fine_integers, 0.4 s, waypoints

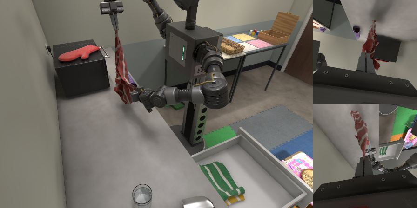R 527 9 1443, 0 41 -91, -100 -2 -1, 2. L 497 169 1122, 0 -92 -38, 100 -1 0, 2. Camera 767 1015 1739, -33 -70 -63, -90 43 0
52683,896,144263,-20091,19676,4193,190,49749,16927,112205,14995,14882,-9979,195

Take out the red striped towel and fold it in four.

52271,278,143926,-17079,22796,4799,0,49435,18514,113400,15526,15461,-9526,0
